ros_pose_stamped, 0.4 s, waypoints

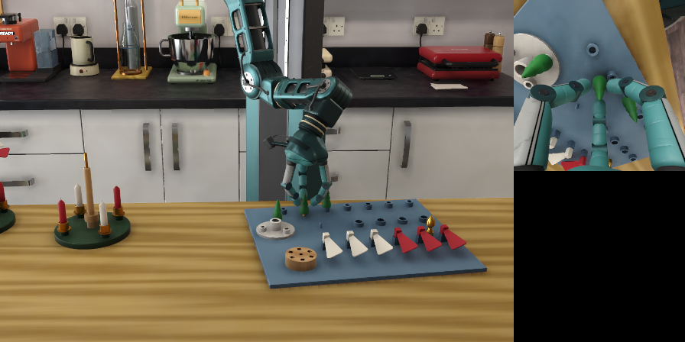R 212 356 55, 0 0 -100, -98 21 0, 24, tips 0 -21 152, 17 10 152, -18 10 152. Base. Camera 1215 1168 600, -68 -65 -35, -69 72 1
pose: {position: {x: 0.2124, y: 0.3558, z: 0.0552}, orientation: {x: -0.629, y: 0.778, z: 0.001, w: 0.002}}
gripper: {position: 0.0243}
thumb: {thumb_x: 0.0000, thumb_y: -0.0208, thumb_z: 0.1520}
index: {index_x: 0.0174, index_y: 0.0100, index_z: 0.1523}
middle: {middle_x: -0.0178, middle_y: 0.0103, middle_z: 0.1524}
base: {forward: 0.0000, left: 0.0000, turn_left: 0.000}

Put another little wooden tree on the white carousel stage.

pose: {position: {x: 0.2124, y: 0.3559, z: 0.0541}, orientation: {x: -0.629, y: 0.778, z: 0.001, w: 0.002}}
gripper: {position: 0.0130}
thumb: {thumb_x: 0.0000, thumb_y: -0.0138, thumb_z: 0.1520}
index: {index_x: 0.0121, index_y: 0.0073, index_z: 0.1524}
middle: {middle_x: -0.0125, middle_y: 0.0070, middle_z: 0.1524}
